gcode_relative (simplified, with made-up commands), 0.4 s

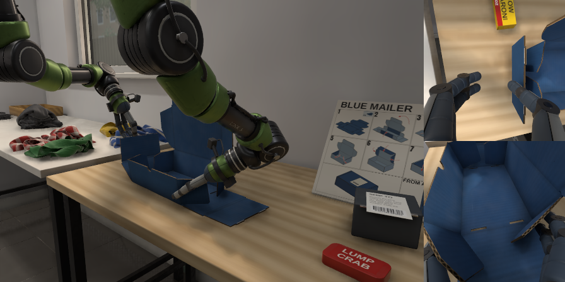R 466 -66 39, 17 75 -64, 98 -16 8, 126, tips 0 -87 138, 12 86 139, -12 78 144. L 480 321 125, 26 -13 -96, -13 -99 9, 46, tips 0 32 146, 12 -31 146, -12 -31 147. Base. Camera -72 -619 330, 70 68 -21, 70 -72 1

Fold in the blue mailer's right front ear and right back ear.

T1 M100 (index) 0.0 -0.9 0.9
T1 M100 (middle) 0.0 -1.4 1.0
T2 G91 G1 X1.1 Y-0.5 Z-19.5 A-1.5 B0.8 C-0.5 S45.7
